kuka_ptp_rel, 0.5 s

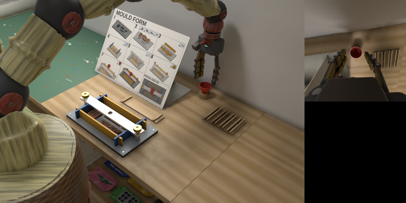R joints -37 53 18 51 0 58 1, 656 471 95, 0 0 -100, 58 -81 0, 66. Torso joints 255. Base. Camera 318 -649 834, 8 79 -60, 100 -10 1

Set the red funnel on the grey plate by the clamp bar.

PTP_REL {A1 0.13, A2 1.60, A3 0.55, A4 -0.44, A5 0.01, A6 -1.55, A7 -0.13}
GRIP(45.5)
